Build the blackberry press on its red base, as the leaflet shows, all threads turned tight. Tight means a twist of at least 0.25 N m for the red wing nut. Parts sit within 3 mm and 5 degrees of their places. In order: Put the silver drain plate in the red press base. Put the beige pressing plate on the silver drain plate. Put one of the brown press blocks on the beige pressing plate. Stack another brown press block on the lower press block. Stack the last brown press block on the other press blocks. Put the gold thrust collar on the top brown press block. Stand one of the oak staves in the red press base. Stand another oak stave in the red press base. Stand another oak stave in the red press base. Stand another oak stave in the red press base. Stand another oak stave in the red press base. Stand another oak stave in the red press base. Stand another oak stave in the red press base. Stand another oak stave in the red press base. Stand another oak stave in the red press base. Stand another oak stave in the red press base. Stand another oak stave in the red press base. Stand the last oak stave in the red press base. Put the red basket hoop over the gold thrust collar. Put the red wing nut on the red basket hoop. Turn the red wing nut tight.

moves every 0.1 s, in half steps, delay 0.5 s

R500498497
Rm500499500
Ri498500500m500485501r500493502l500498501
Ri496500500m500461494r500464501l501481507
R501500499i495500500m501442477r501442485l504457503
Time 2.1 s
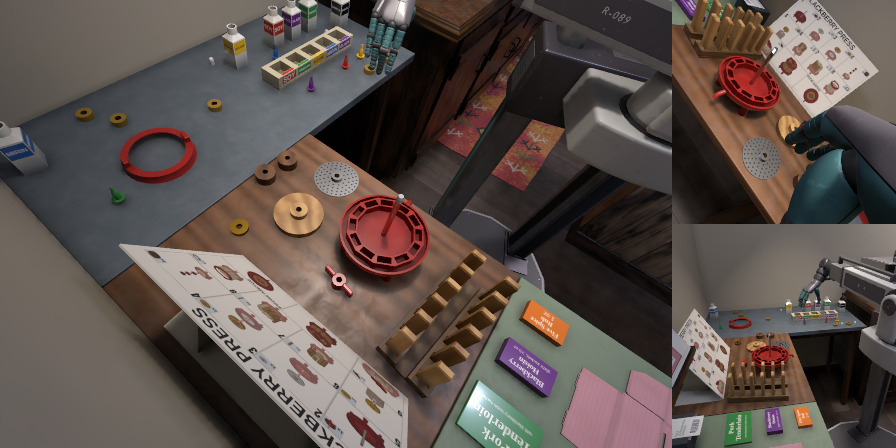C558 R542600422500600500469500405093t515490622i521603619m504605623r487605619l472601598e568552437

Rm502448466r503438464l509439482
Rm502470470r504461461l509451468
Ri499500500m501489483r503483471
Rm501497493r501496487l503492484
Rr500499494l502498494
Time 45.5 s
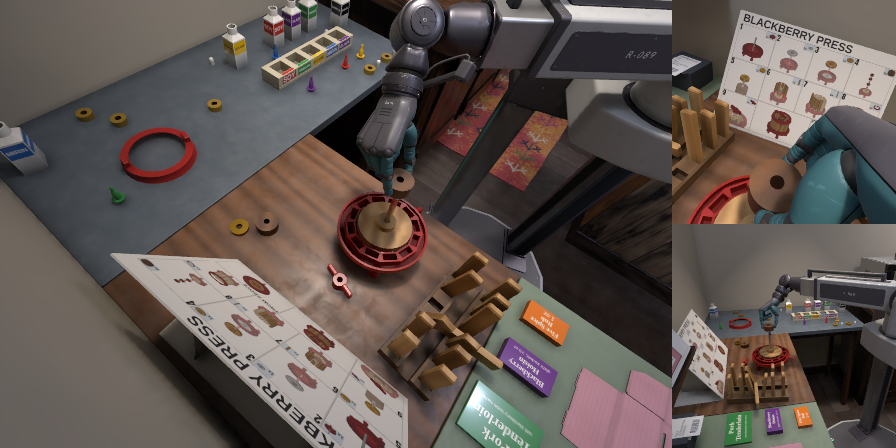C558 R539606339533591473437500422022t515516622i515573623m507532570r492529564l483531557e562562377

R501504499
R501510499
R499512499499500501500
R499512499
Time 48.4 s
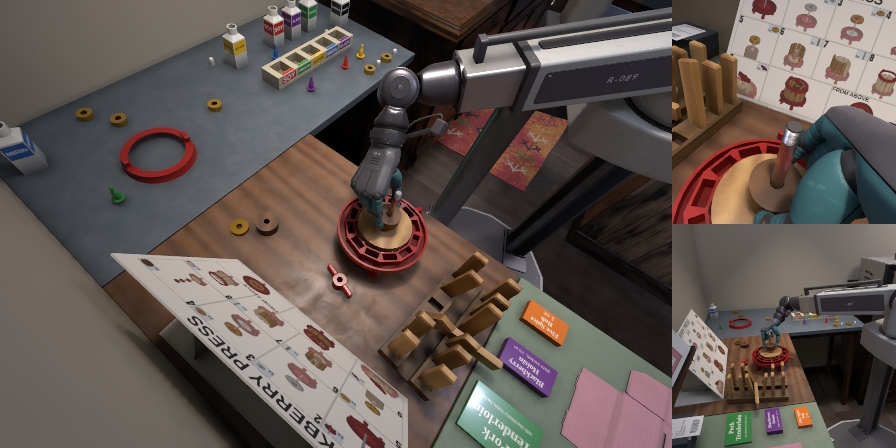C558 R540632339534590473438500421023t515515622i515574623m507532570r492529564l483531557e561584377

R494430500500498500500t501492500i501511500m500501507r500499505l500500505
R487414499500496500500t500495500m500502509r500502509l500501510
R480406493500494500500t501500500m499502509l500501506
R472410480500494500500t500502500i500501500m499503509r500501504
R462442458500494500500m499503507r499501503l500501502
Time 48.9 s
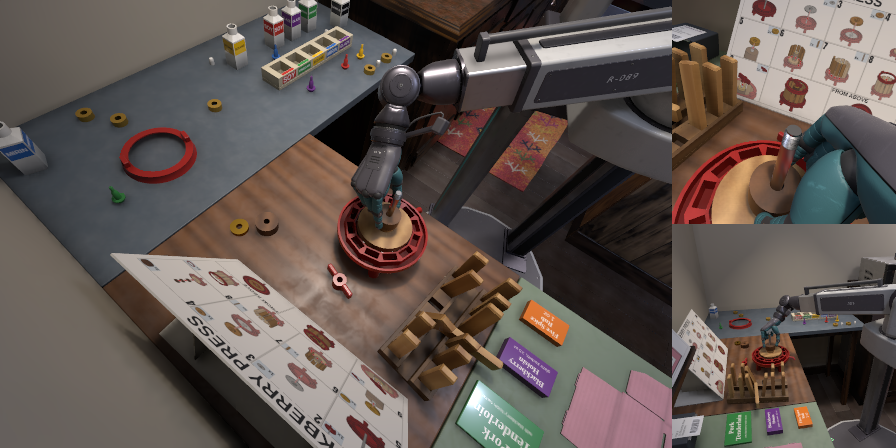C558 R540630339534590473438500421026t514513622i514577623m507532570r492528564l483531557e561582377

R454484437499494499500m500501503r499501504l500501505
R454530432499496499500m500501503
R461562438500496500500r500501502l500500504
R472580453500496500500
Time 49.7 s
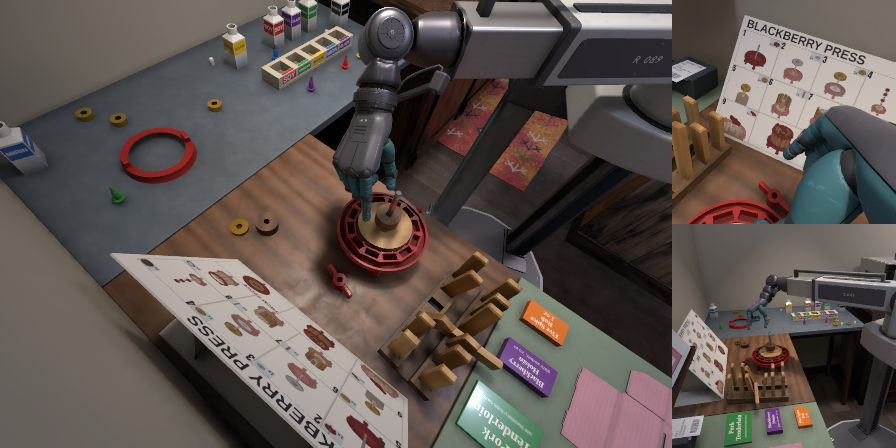C558 R528608327536590476444500417038t515508622i515587623m506536585r491531578l482532569e547563367

hold
R501500499500500500500
hold
R500500497
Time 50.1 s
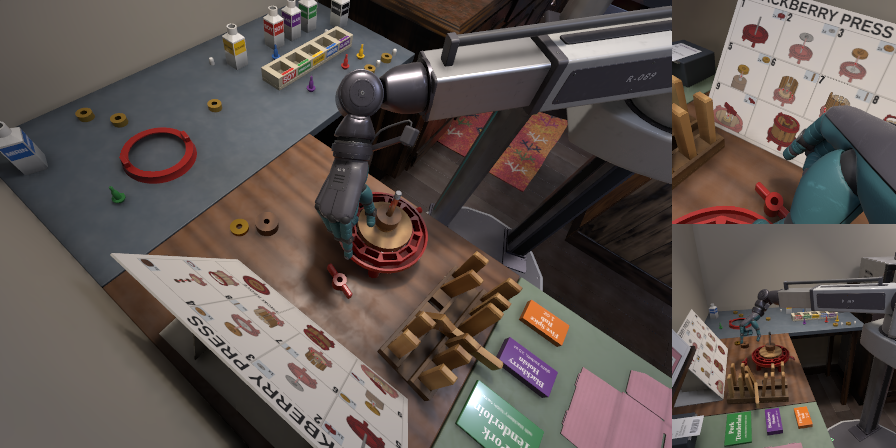C558 R524623321537590476446500416039t515508622i515587623m506536587r491531578l482532570e541578361

B497495500
B493487500
B489478500
B485470500
B481464500
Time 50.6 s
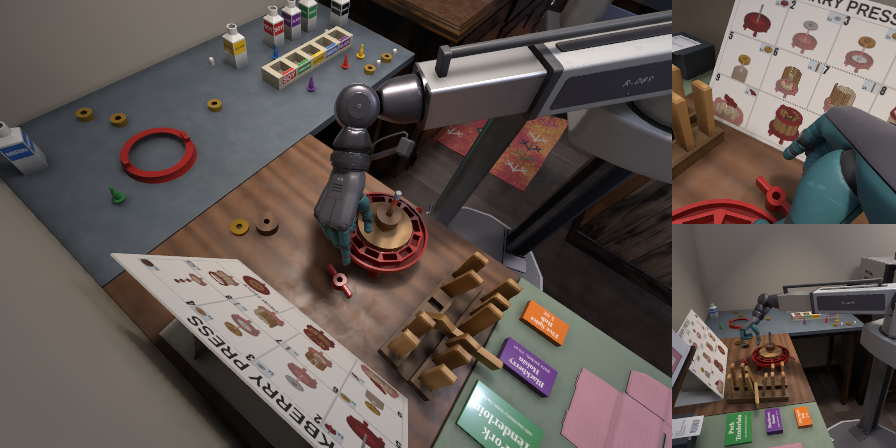C558 R524628320536590477447500415039t515508622i515587623m506536587r491531578l482532570e541581361

B479459500
B478456500
B477455500
B478457501
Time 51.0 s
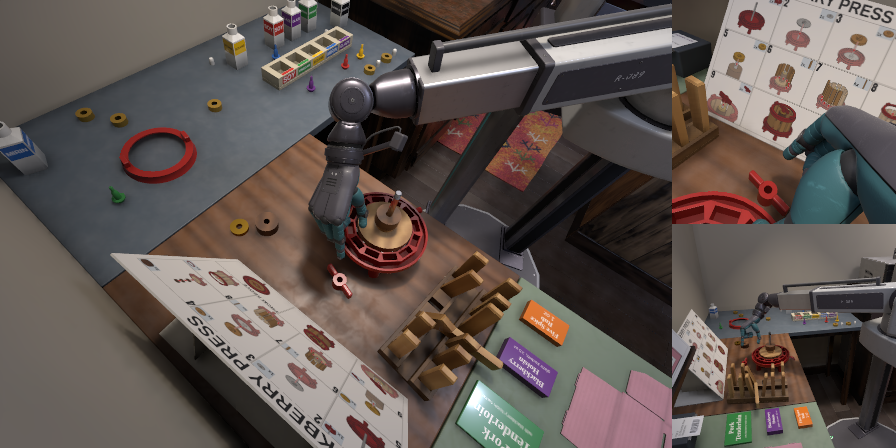C558 R520628324536590477447500415039t515508622i515587623m506536587r491531578l482532570e537581365

B480460501
B483466500
B486472500
B490481500
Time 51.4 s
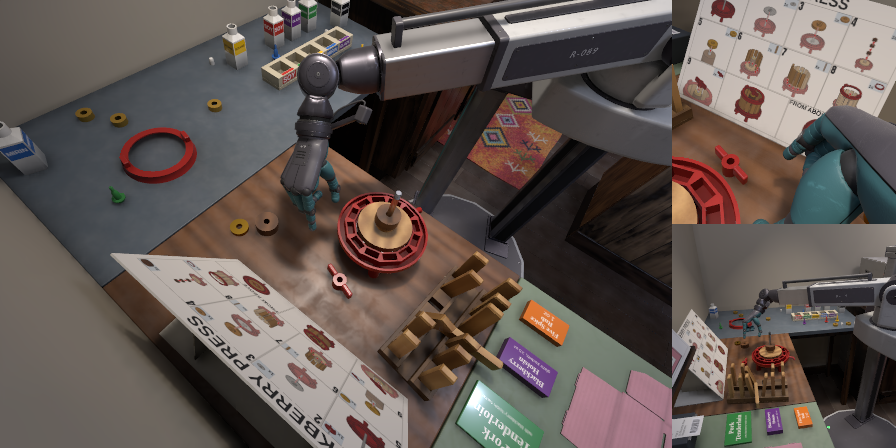C558 R506628339536590477447500415039t515508622i515587623m506536587r491531578l482532570e524581379

B494490500
hold
hold
hold
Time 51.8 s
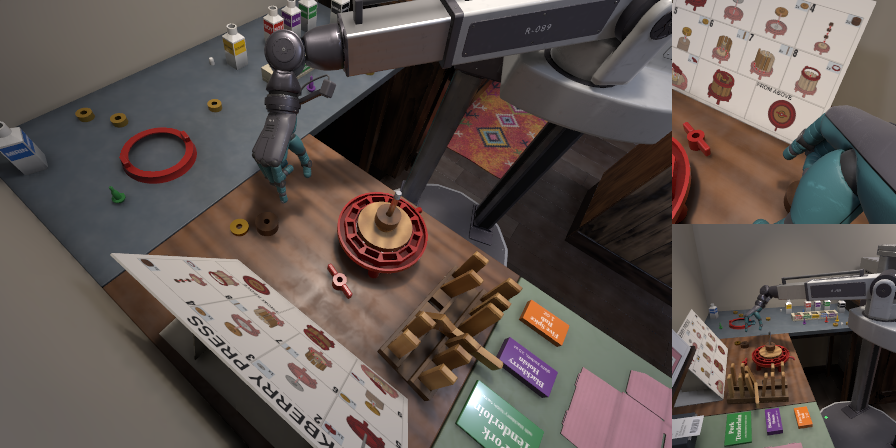C558 R494629352537590477447500415039t515508622i515587623m506536587r491531578l482532570e510581393

hold
R489502488500498500500
R480512474
R471536466500496500500
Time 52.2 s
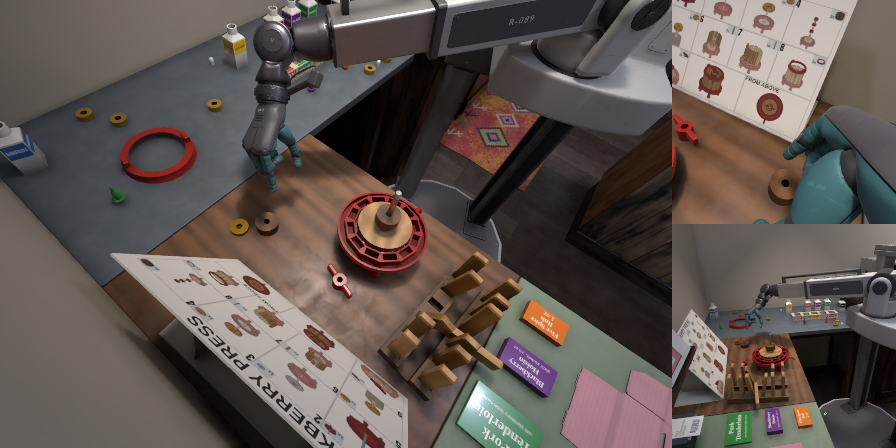C558 R488628357536590477447500415039t515508622i515587623m506536587r491531578l482532570e506581398

R467556465500494500500
R465566464501494501500
R470566465501496501500
R479556473500496500500
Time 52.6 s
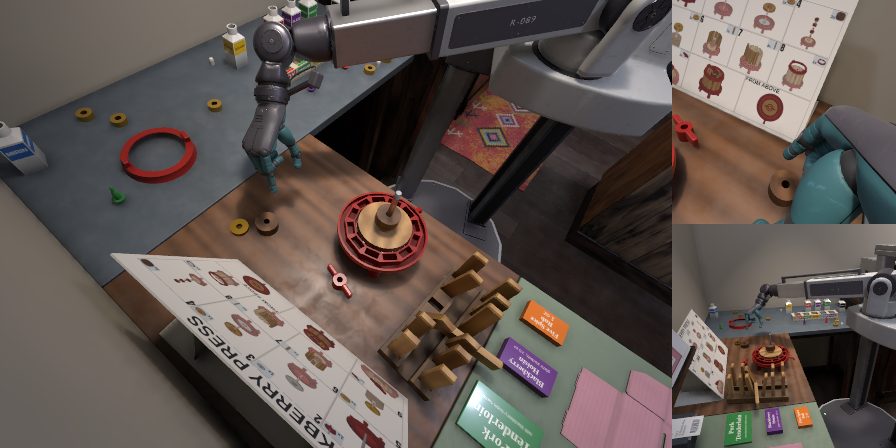C558 R488629356537590477448499415039t515508622i515587623m506536587r491531578l482532570e505581397

R488540484
R495520493
R500506497
hold
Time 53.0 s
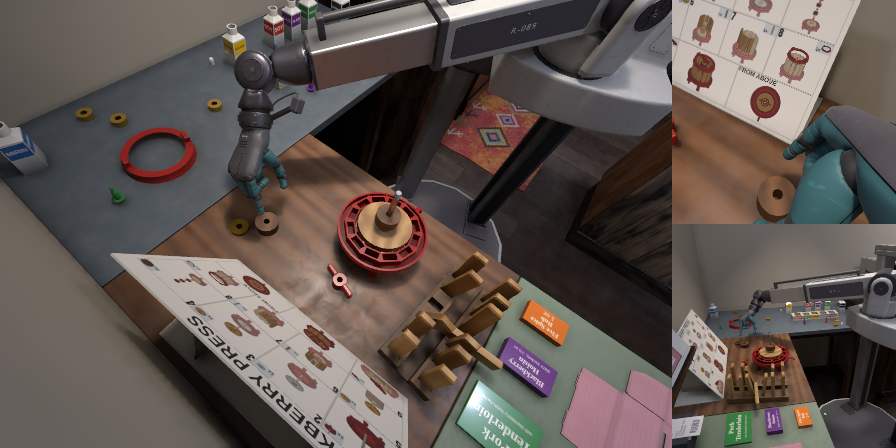C558 R481640349538590479451500413039t515508622i515587623m506536587r491531578l482532570e496591390

hold
R500514497501500501500i500497500
R500526497t500503500i500494501
R501530496i500496501
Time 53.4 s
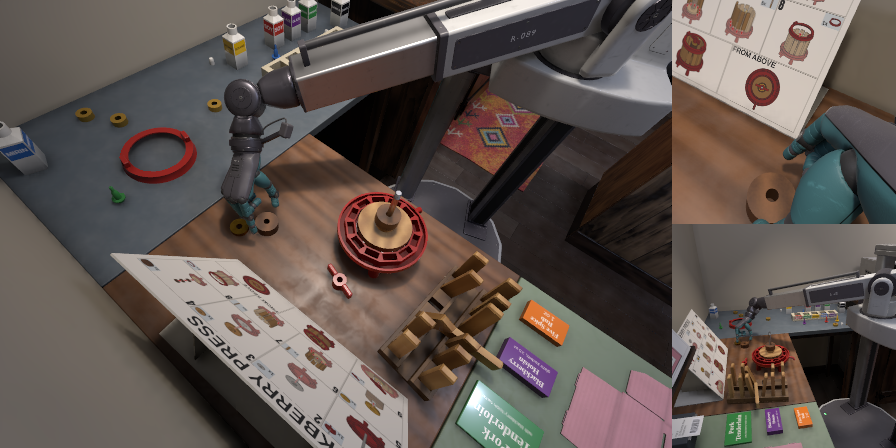C558 R477649345538590479453500412039t515508622i515587623m506536587r491531578l482532570e492599387

R501526496t500503500i500495500
R500516497t500502500
Rt500502500
Rt500503500i499495500
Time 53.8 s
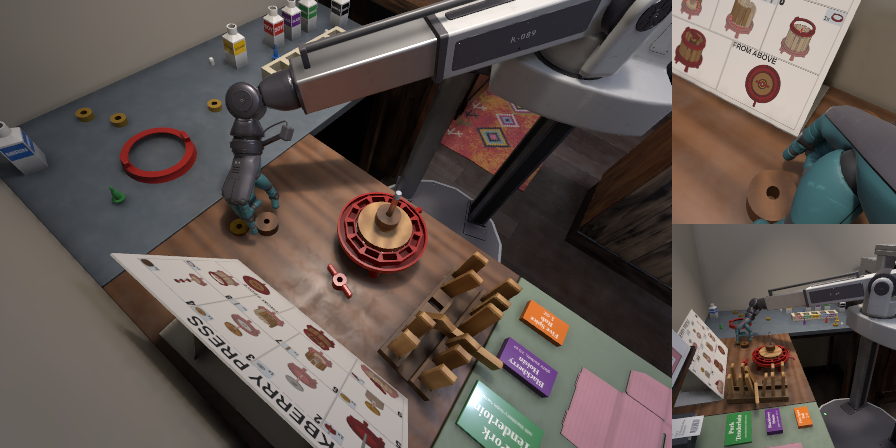C558 R477650345538590480453500412038t515508622i515586623m506536587r491531578l482532570e492600386

Rt500504500i499494500
Rt500504500
Rt500504500i500495500
Rt501504499i501495500m500500499
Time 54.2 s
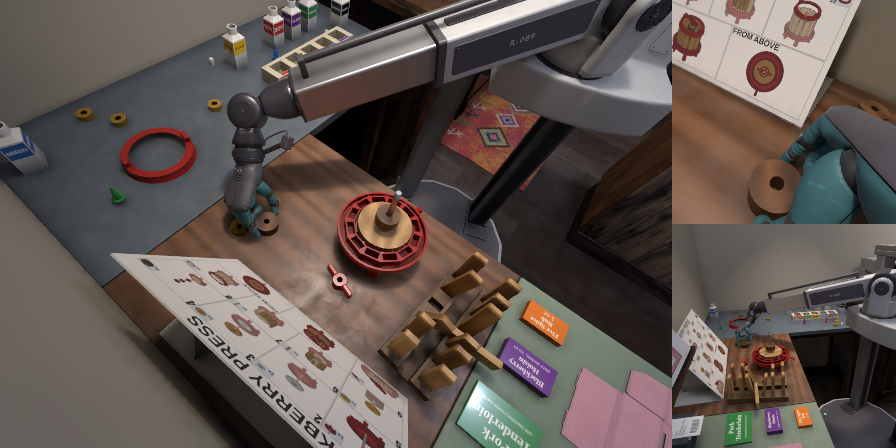C558 R477655345538590480453500412031t515512622i515579623m506536587r491531578l482532570e492605386

Rt501512498i502487499m500499496r500499496l501500497
Rt502520495i503479496m500498496l502499496
Rt502521495i503478495m500498496r500499496
R501496499t502524495i503476495m500498496r500499496l502499496
R504480498500498500500m500498496r500499496l501499496
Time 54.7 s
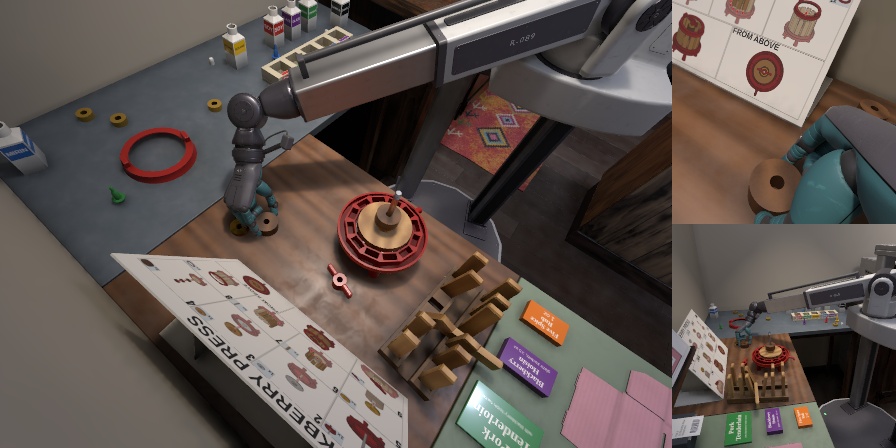C558 R477655345537590480453500412026t515514622i515575623m506536587r491531578l482532570e492605386

R508460497500496500500m500499496r500499496l501499496
R527442494500492500500t502524494m500499496r500499496l501499496
R545430492500490500500m500499496r500499496
R562428491500488500500m500499496r500499496l500500498
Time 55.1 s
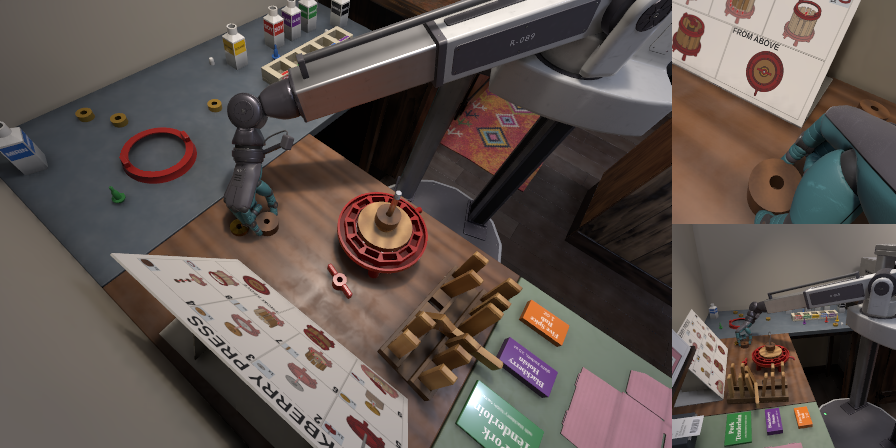C558 R477655345537590480453500412023t515516622i516573623m506534583r492530575l483531566e492605386

R570428491500488500500m501499496r500499496
R574432489500488500500m501499496r500499496l500501499
R576436487499486499500
R574440489500486497500i502476495m500500497r500500497l500501499
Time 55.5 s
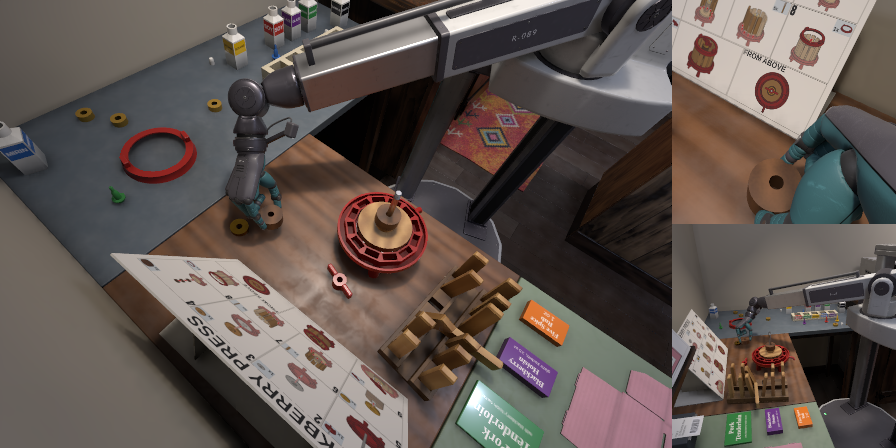C558 R482646344538591481456500410022t515516622i516573623m506533578r492529571l484530561e494598386

R570444491500488497500
R573446490500490500500
R577446489500490500500m500501499r500501497l501500500
R580446489500488497500
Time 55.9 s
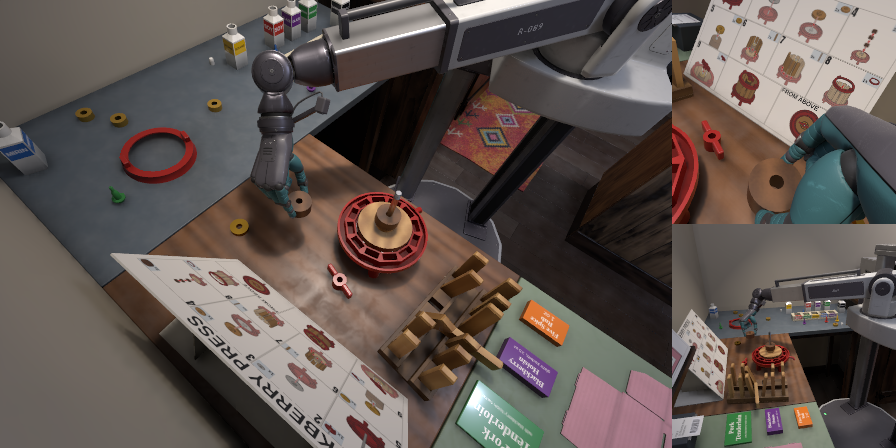C558 R497630343539591485465499406021t515516622i516573623m507532573r492528567l483530558e506584384

R581446487500486497500
R581452487500488497500
R580460489500488497500
R565482491499490499500
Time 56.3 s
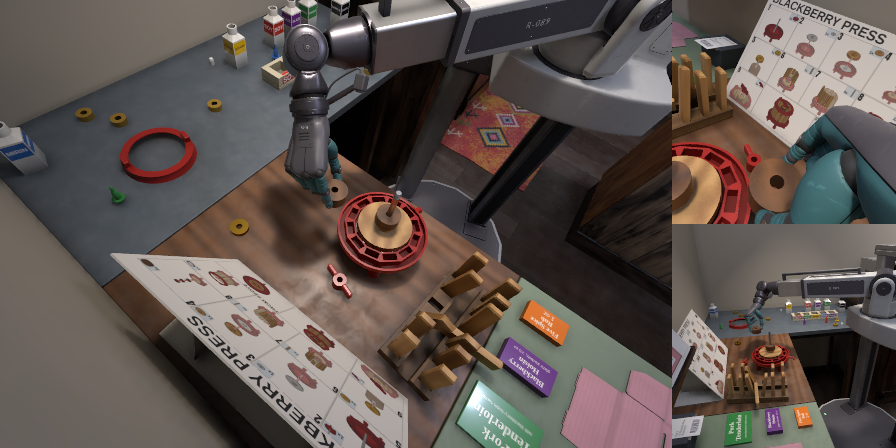C558 R514618341540591488473499404021t515516622i515574623m507532571r492528566l483531557e519573382

R542502492499494499500
R518508495
R503504497
hold
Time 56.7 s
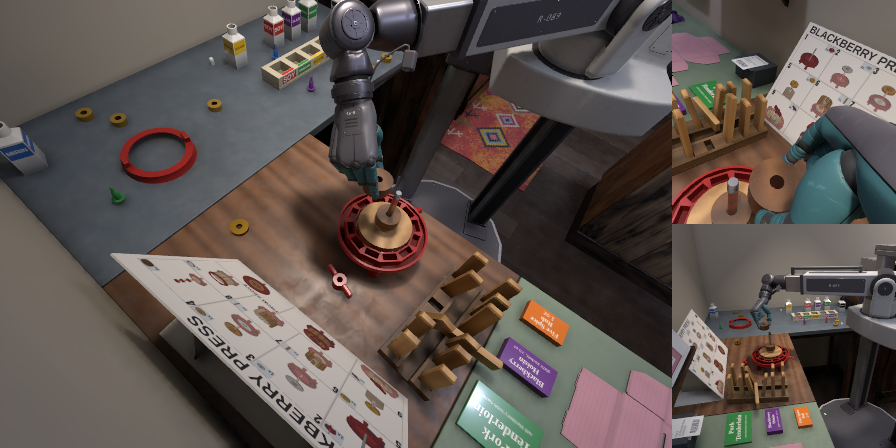C558 R532607339542591492482500402022t515516622i515574623m507533570r492529565l483531557e534563380

hold
hold
hold
hold
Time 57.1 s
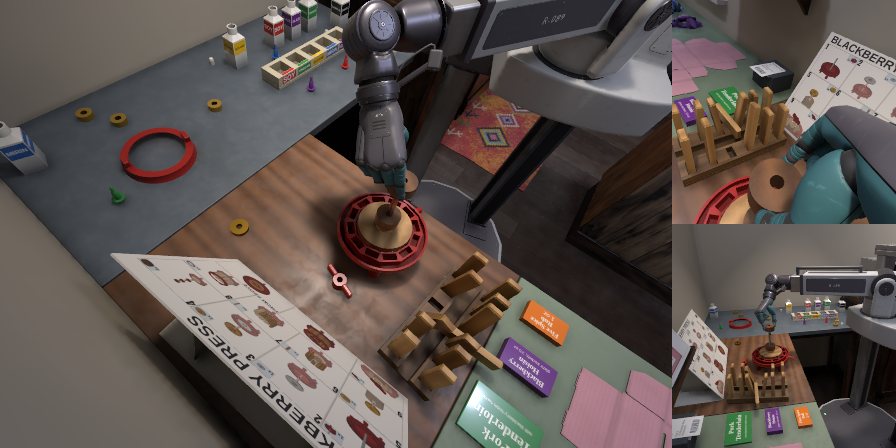C558 R540606338542590493486499401022t515516622i515574623m507533570r492529565l483531557e542562379

R500502497
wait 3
R500502497
R500506497
R500510497
R500512497
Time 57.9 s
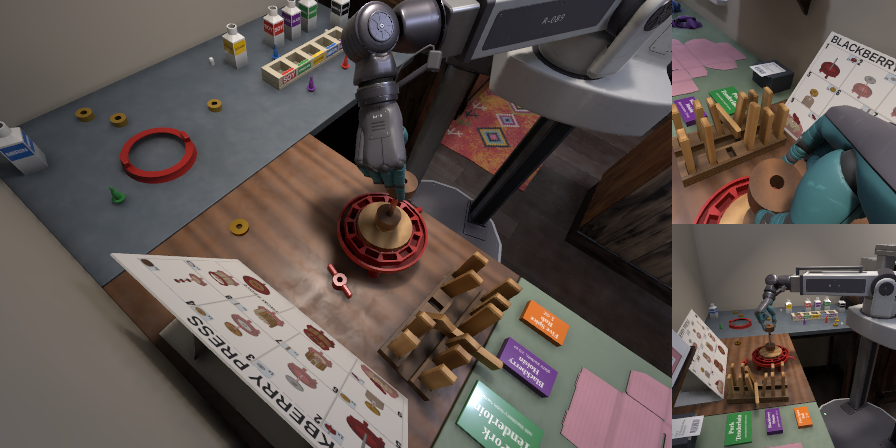C558 R540606338542590493486499401022t515516622i515574623m507533570r492529565l483531557e542562379

R500512497501498501500
R500512497
R500512497500500500500
R500508500
R500504500
